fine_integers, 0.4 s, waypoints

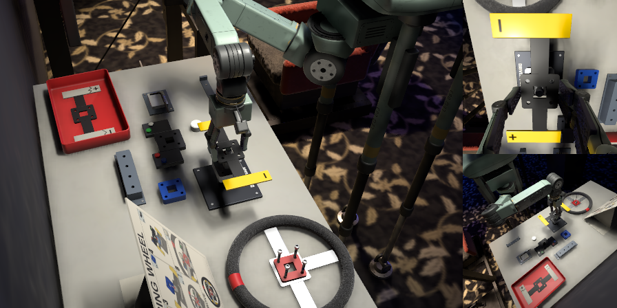R 570 189 982, 0 0 -100, 100 -1 0, 63. Base. Camera 883 1000 1844, -26 -65 -71, -94 33 4
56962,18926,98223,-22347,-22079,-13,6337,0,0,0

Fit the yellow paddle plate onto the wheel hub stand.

56943,18900,95984,-22341,-22083,-10,5388,6,-3,3
